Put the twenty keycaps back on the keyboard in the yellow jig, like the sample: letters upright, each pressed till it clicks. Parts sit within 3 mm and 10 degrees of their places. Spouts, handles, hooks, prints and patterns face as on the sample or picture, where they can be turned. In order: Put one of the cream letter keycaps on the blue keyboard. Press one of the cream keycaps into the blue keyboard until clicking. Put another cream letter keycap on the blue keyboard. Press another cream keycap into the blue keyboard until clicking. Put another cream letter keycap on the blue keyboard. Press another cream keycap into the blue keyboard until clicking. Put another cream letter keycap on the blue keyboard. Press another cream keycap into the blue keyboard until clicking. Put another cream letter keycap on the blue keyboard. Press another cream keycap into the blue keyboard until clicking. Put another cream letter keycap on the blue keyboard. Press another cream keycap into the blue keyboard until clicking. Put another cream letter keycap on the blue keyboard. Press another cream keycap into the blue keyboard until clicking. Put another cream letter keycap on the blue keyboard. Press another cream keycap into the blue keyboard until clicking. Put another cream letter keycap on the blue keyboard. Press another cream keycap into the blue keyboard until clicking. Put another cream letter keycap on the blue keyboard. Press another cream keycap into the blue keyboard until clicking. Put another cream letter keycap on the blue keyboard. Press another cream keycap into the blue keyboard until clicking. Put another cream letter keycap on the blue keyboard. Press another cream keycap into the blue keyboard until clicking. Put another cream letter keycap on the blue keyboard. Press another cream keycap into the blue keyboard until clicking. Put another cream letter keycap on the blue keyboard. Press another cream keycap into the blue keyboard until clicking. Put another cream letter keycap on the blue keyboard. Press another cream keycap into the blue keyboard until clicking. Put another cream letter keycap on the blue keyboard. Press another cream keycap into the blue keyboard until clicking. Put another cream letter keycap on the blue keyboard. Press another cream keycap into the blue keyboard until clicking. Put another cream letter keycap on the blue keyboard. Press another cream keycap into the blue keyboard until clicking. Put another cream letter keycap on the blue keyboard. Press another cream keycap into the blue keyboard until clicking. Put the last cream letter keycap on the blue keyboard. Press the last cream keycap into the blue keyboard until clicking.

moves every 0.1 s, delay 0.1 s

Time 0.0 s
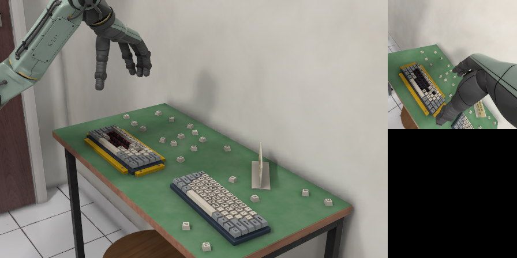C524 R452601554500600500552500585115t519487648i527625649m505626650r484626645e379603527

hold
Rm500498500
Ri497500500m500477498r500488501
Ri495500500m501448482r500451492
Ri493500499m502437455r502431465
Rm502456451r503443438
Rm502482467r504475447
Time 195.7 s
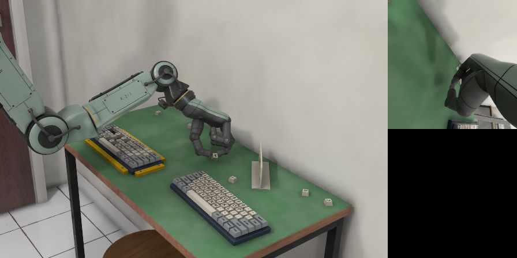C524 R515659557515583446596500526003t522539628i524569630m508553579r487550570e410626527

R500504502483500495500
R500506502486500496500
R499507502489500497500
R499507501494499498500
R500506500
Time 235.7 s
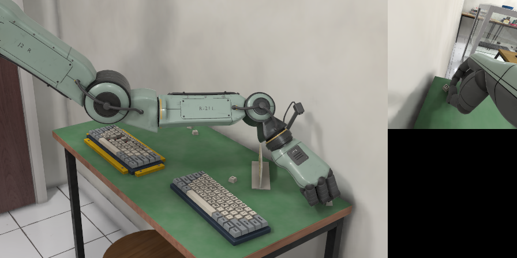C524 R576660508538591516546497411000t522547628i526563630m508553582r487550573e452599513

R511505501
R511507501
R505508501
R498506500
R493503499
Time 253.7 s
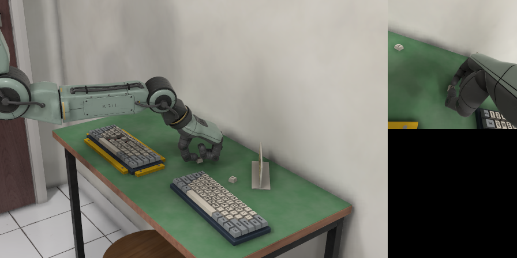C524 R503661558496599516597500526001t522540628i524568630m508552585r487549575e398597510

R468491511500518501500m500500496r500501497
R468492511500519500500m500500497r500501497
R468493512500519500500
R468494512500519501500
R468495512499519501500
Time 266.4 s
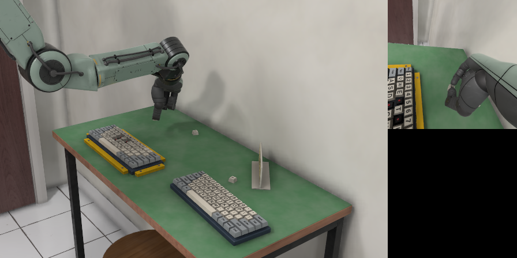C524 R472651604483598493504508600002t522540628i525569631m508553579r487550571e414588530

R500500500e501483501
Re502482501
Re502481501
Re502482501
Re502484501
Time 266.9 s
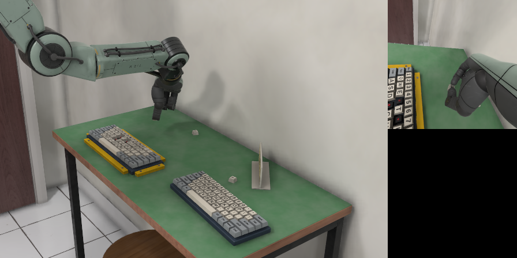C524 R472651604483598493504508600002t522540628i525569631m508553579r487550571e415579530

R500499500e502487501
Re501492500
hold
hold
R497496498500494500500
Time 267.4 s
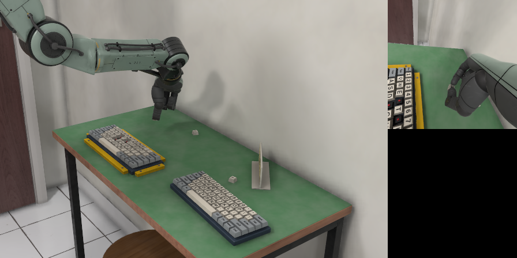C524 R472650604483598493504508600002t522540628i525569631m508553579r487550571e416573531

R495494496500489500500
R494494496500485500500
R492497496500482500500
R492498496500481500500
R491499495500481500500
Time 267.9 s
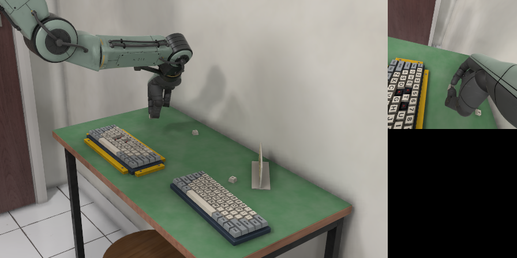C524 R469648602486598489479508597002t522540628i525569631m508553579r487550571e419571533

R491499496500481501500
R491500496500481501500
R492500495500481500500
R492500495500481500500
R491500495499481500500
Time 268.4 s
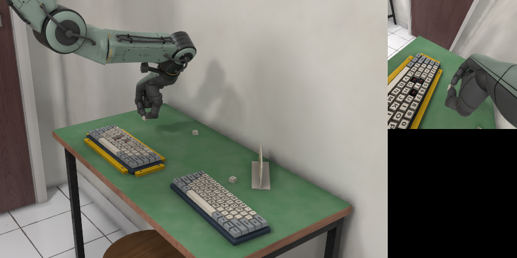C524 R464648599491598485446508584002t522540628i525569631m508553579r487550571e423567537

R491500495499481500500
R491501495500481501500
R492501495500481501500
R492501495500481500500
R491501495500481500500
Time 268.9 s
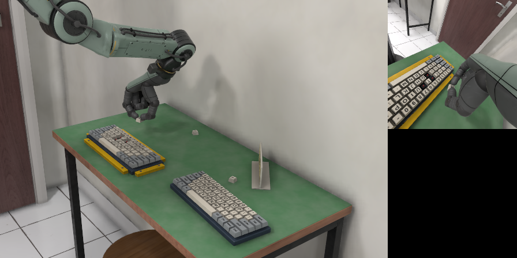C524 R460649597497598482419508558002t522540628i525569631m508553579r487550571e426563542

R491501496499481500500
R491501495499481500500
R491502495500481500500
R492502495500481500500
R491502495500481500500
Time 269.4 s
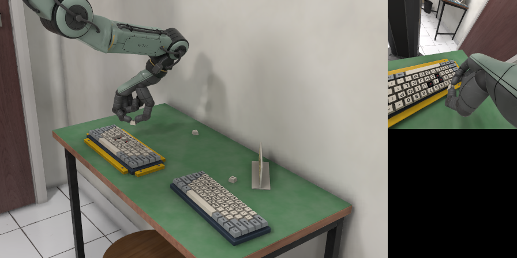C524 R455650594504598482404508525002t522540628i525569631m508553579r487550571e425561547

R491502495500481500500
R491502494499481500500
R492502495499481500500
R491503495500481500500
R491504494500482500500
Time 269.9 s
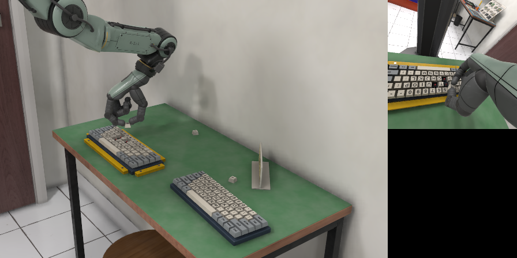C524 R451651592510598485401508488002t522540628i525569631m508553579r487550571e421562551

R491504494499482500500
R492504495500481500500
R492505495500483500500
R494506496500487500500
R497504498499493500500
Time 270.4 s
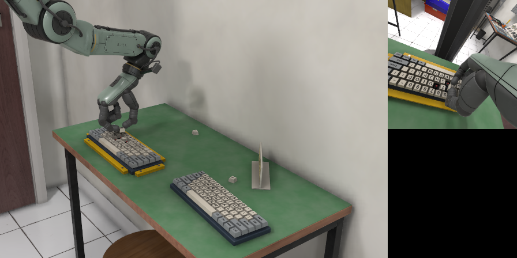C524 R447654589514598489410508457002t522540628i525569631m508553579r487550571e414565551

hold
hold
R500502500t501504498i500496498r500501499
R500505500t502506498i501494498m500500498r500501498
R500506501i501494497r500501498
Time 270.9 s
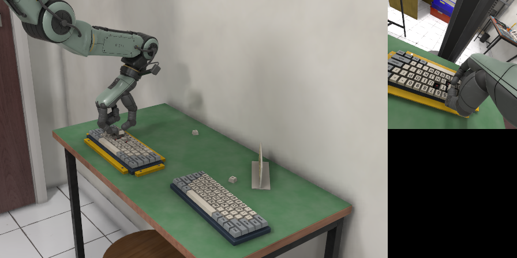C524 R446655588515598488412508453002t522540628i524569631m508553579r487550570e413565551

R500505501m500501498r500501498
R500504500t500507497i501494497m500501498
R500504499501500500500t500505498i501495498m500500499
Rt500502499i500498499m500499500
Rt500499500i500501500m500499501r500499501
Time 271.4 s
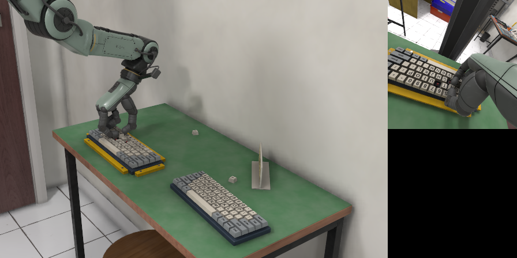C524 R446658589515598489412508453002t523540629i525569631m508554576r487552568e414564553

hold
Rt500498500i500502500
Rt500499500i500503500m500499506r500499505
Rt500501500m500500507r500499506
R500497500t499501500m500500507r500499507
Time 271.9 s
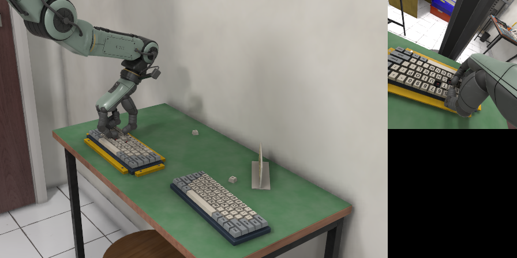C524 R446658589515598489412508453004t523539629i524572631m508552581r487550572e414564552

R500495500500501500500t499503500i500497500m500500508r500499507
R500496501502506503500t499506500i500494500
R501498501504512506500t500505500m500500503
R503499500505515507500t500504500i500494500
R502500499505515508500t500503500i501495500
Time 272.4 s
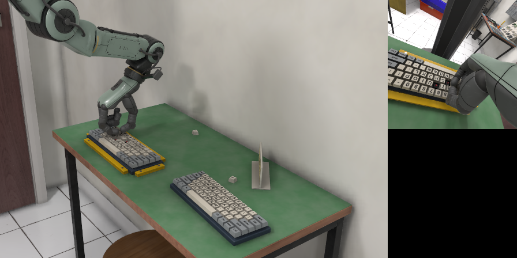C524 R446656589508599492407505465000t522545629i524567631m508552589r487549580e416564551

R501500500506515507500t500503500
R501500500506514506500t500504499i500498499
R500502499504509504500t500501499i500497499
R500505500t501503498i501495497m500500498r500500497
R500509501500503500500t501501499i501497498m500500496r500500496
